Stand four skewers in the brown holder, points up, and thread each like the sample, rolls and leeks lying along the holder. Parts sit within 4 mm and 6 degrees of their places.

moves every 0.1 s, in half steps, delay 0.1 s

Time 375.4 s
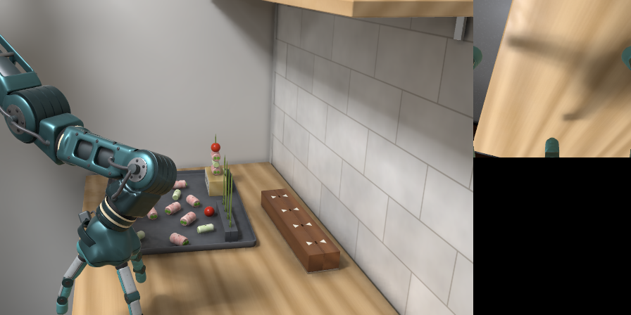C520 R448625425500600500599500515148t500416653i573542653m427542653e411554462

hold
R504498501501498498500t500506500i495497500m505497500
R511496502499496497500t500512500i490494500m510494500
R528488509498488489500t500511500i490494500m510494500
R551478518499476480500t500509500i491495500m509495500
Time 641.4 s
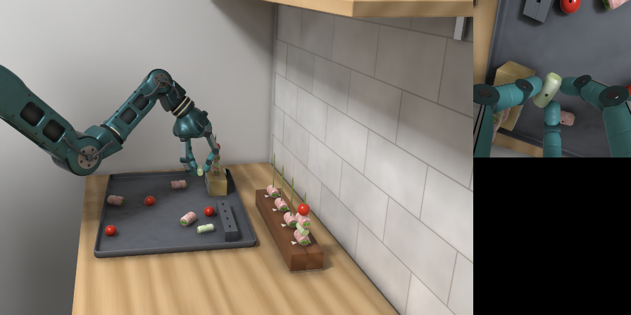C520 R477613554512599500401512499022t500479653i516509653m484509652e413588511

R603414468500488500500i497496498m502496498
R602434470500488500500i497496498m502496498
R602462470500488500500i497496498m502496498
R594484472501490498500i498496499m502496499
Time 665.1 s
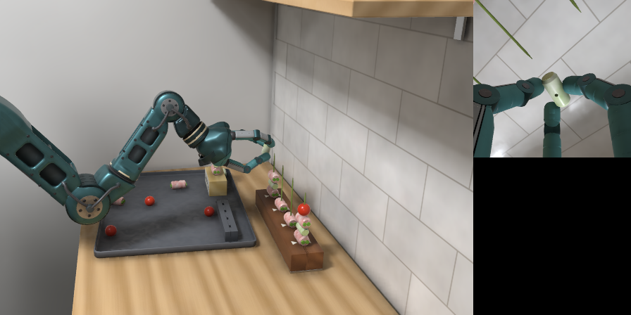C520 R516589519593519531506408539023t500482651i518511652m483510652e421608490

R528496483432452512500m503501499
R530496481431452516500m503501499
R530496481432452519500m503501499
R530494481435452521500m503501499
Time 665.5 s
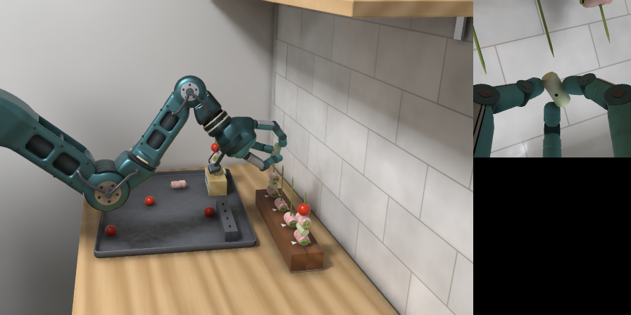C520 R522589516576547545491438578023t500482651i518511652m483510651e433598489

R529496479436452524500m503501500
R529496479436452527500m503501500
R528496480439452529500m503501499
R527496482441452530500m503501499
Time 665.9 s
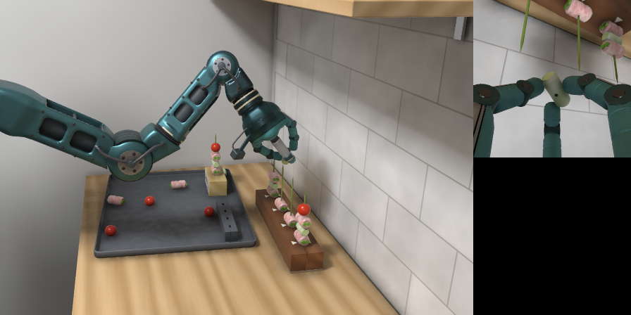C520 R528589511549579538467476592023t500482651i518511652m483510652e445581491

R526498484445456531500m503501499
R523500487452462528500m503501499
R518504488463468523500m503501499
R510514492474478516500m503501499
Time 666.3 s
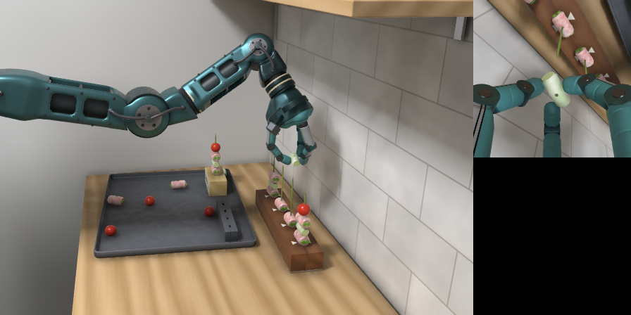C520 R533589507519597513441501581023t500482651i518511652m483510652e453559495

R507522497486488507500m503501499
R503518499493496503500m503501500
R502508501m503501500
Rm503501499
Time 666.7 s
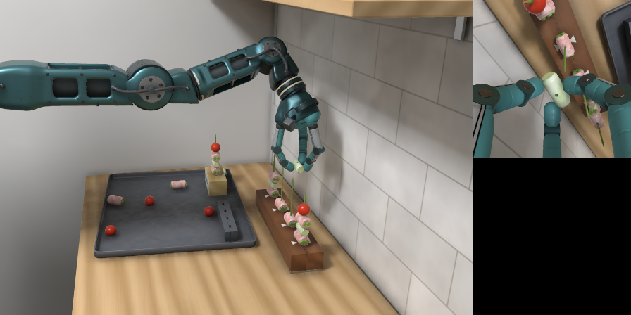C520 R534593505510599502432505573023t500482651i518511652m483510652e455547497

R500502500501500498500m503501499
R500500500m503501499
Rm503501499
Rm503501499
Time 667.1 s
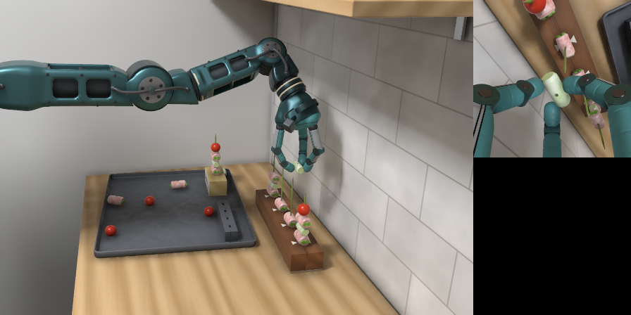C520 R534593505510599502432505573023t500482651i518511652m483510652e455548496

Rm503501499
Rm503501499
R497502498m503501500
R493504496m503501500
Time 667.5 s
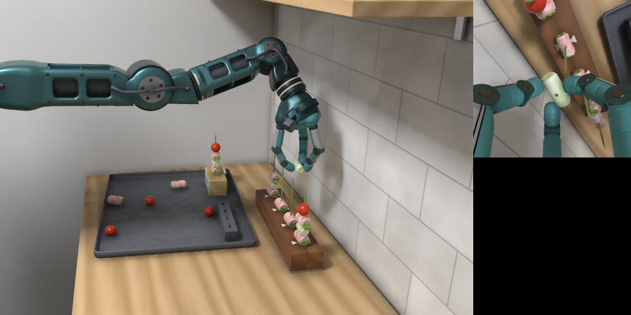C520 R534593505511599502432505573023t500482651i518511652m483510651e455548497

R488506492499500502500m503501499
R487506491m503501499
R488506492m503501499
R493506496m503501499
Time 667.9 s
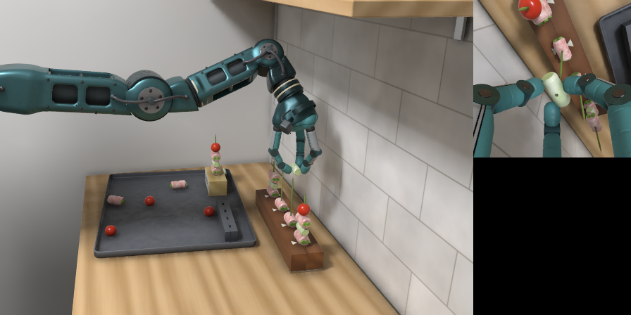C520 R532594504510599502432505573023t500482651i518511652m483510652e454554496

R497506498m503501499
R498508499m503501499
R500510500m503501499
R500510500m503501500
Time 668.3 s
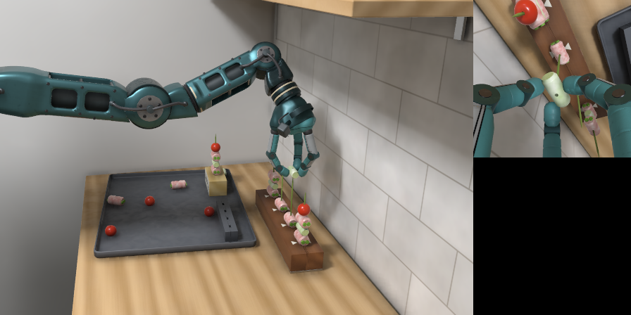C520 R531596503510599502432505573023t500482651i518511652m483510651e453558496

Rm503501500
Rm503501499
Rm503501499
Rm503501499
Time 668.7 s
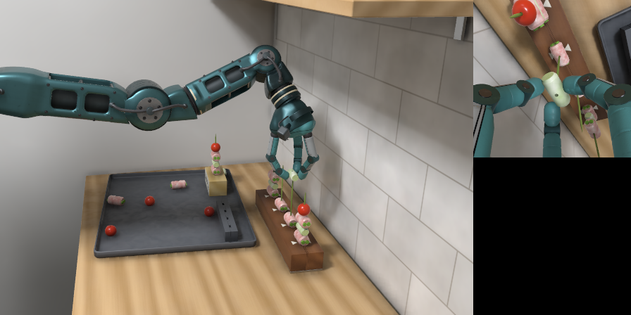C520 R531597503510599502432505573023t500482651i518511652m483510652e453558496

R500502500m503501499
R500508500m503501499
R500518500m503501499
R500536500m503501499
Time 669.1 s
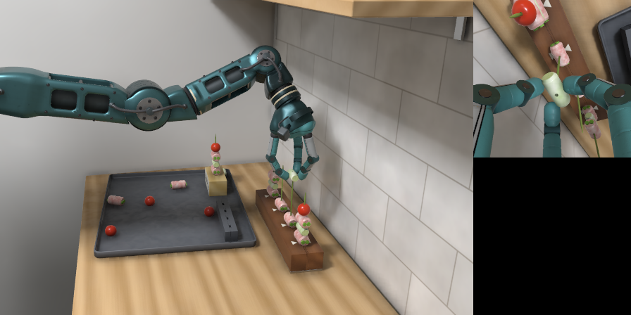C520 R531597503510599502432505573023t500482651i518511652m483510652e453558496

R500552500m503501499
R503560499m503501500
R503560499m503501500
R500560500m503501499
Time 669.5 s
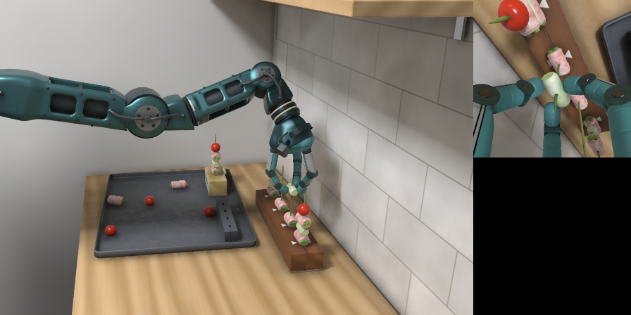C520 R532607503510600502432505573023t500482651i518511652m483510652e452562495

R500554500m503501499
R500536500m503501499
R500520500i497498499m502501500
R500508500i499500500m501500500
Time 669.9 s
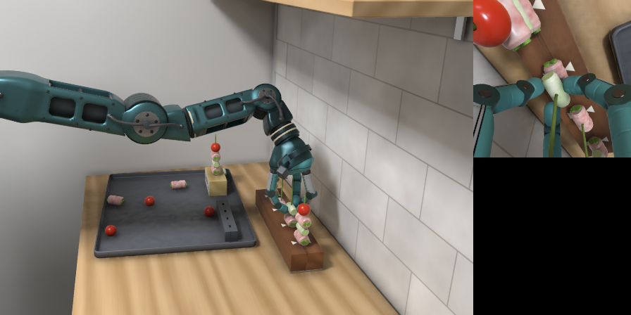C520 R532618503510600502432505573023t500482651i518511652m483510652e451565495

R500502500t500499500i501500500m499500500
Rt500498500i501501500m499501500
Rt500497500i501501500m498501500
Rt500497500i502501500m497502500
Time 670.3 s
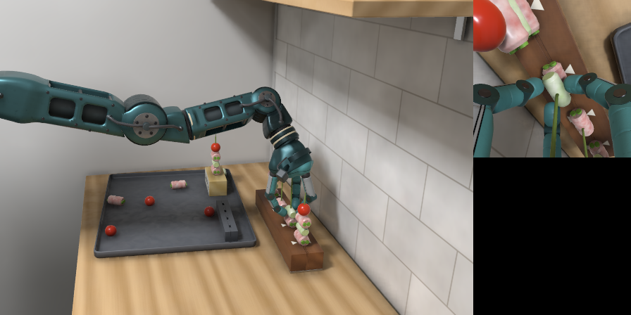C520 R532619503510599502432505573025t500481651i520512652m482510652e451566495

Rt500496500i503502499m496502500
R500500500t500496500
Rt500496501i502501500
R500498500t500495501i503502501m496502501
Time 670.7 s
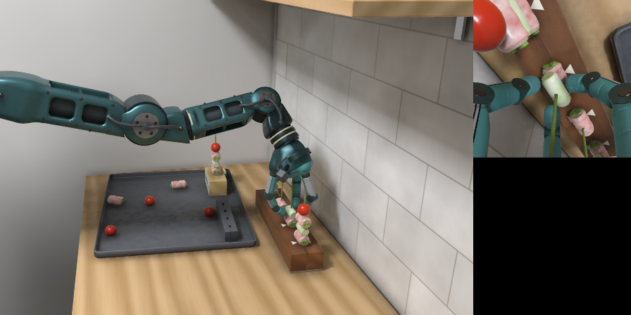C520 R532619503510599502432505573034t500476651i523513652m478513652e451566495

R500488500t500492501i506503501m493504501
R500472500
R500444500m496502500
R500420500
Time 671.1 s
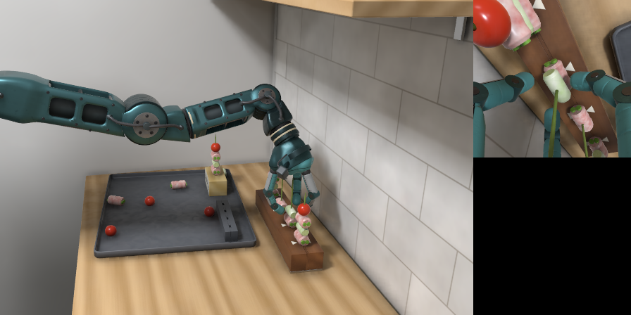C520 R532616503510599502432505573046t500469653i527516653m473516653e451565495

R497404501
R490402508499498502500
R476410525498494503500
R456426543496490502500
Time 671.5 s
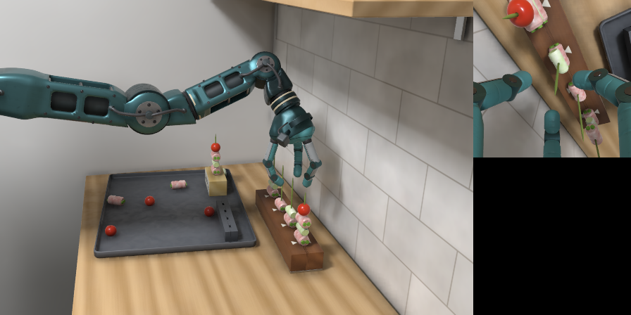C520 R531597504510599502432506573049t500467653i529517653m472516653e453559496

R434454566495486504500
R418482582492482504500
R408498593492478504500
R406502593492478504500
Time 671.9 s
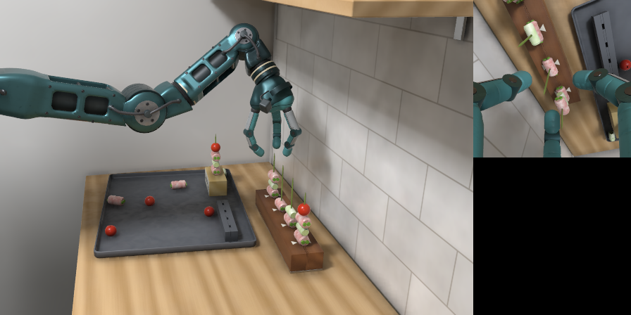C520 R518586517508600499425507565049t500467653i529517653m472516653e448563505

R404502592492478504500
R403508594491478506500
R405524595491478506500
R406544593492476504500
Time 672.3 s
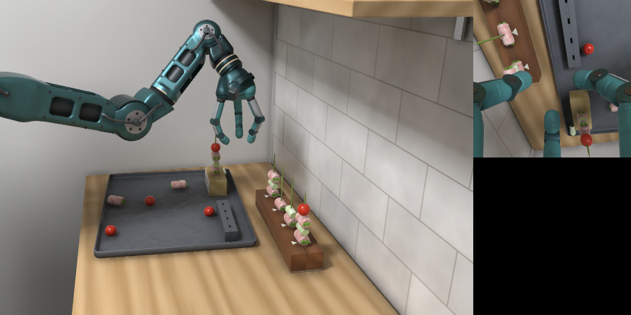C520 R498587536506600495415508552049t500467653i529517653m472516653e437571517

R406572593492476504500
R406590593492478504500
R407600591492478504500
R410600587495480504500
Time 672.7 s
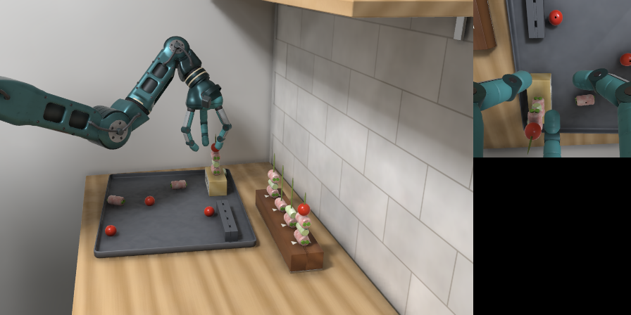C520 R478601556505599489407509536049t500467653i529517653m472516653e422581527

R424596574495482504500
R442582557496486502500
R465554534499492502500
R483530515
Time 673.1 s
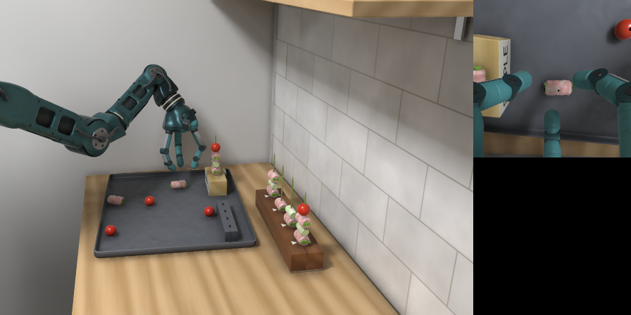C520 R461621572504599485403508523049t500467653i529517653m472516653e410587531

R495512504
hold
R502498501500498500500
hold
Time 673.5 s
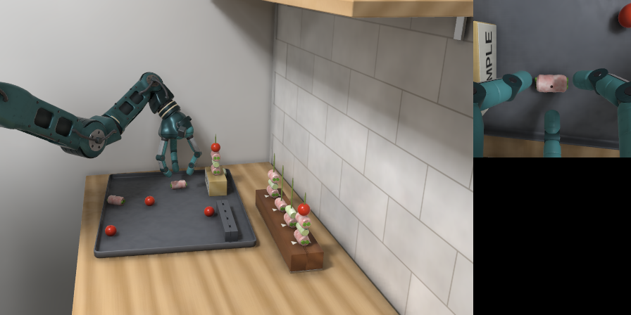C520 R459625574504599485403507522049t500467653i529517653m472516653e408588532

R500498500500500500500
R501502498
R501510498
R501520496500502500500
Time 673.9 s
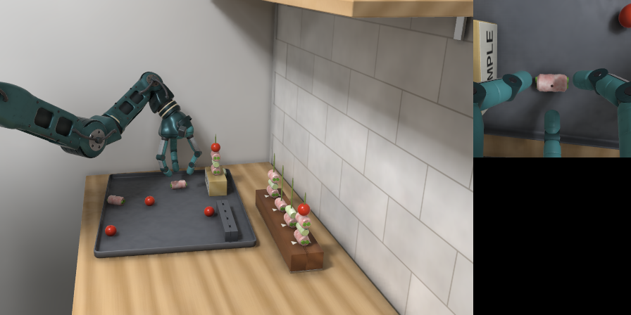C520 R459625575504599485403508521049t500467653i529517653m472516653e408588531

R501532496
R501538496
R501536496500502500500
R499526497t500504500i496498500m504498500
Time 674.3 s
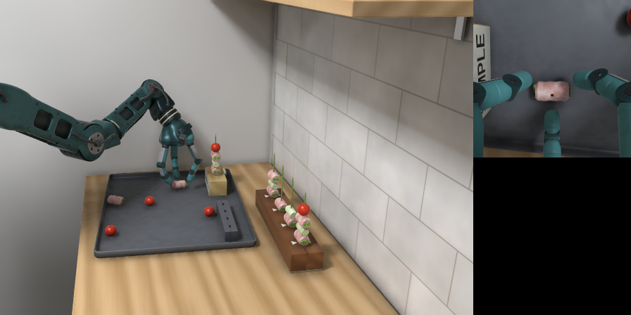C520 R459631574504599485403507522049t500467653i529517653m472516653e408589530

R500514500t500510500i491495500m509495500
R500506500t500512500i489494500m511494500
R500502500t500513500i489494500m511494500
Rt500502499i498499499m502499499
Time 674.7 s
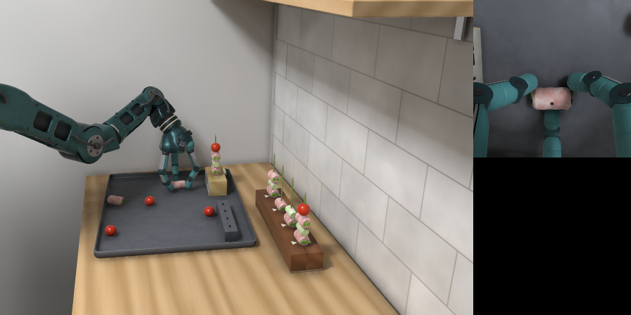C520 R459635573504599485403507523034t500475653i522513653m478513653e407590530

Rt500501498i495498497m506497496
hold
R502498501501500498500i497499498m507496497
R503488499504502498500m505497498
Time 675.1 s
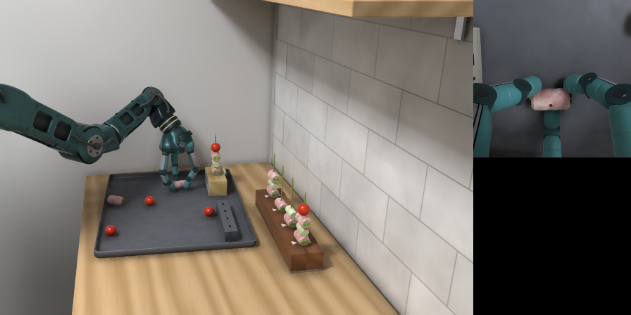C520 R459635574504599485403507523029t500478652i520511652m479512652e407590530

R506472494511508498500i497499499
R516446487525518495500i497499499
R527422482539528492500i497499499m505497498
R537406477553538490500i497500499
